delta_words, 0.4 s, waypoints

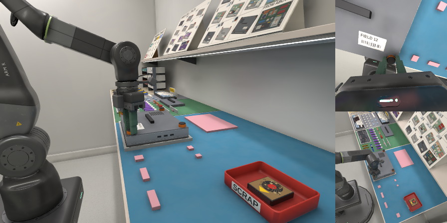R -123 194 554, -1 100 0, 65 1 -76, 25. Base. Camera 256, -1 24 97, 100 3 0

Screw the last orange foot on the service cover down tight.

R right 1 cw 2 close 4 B500500500
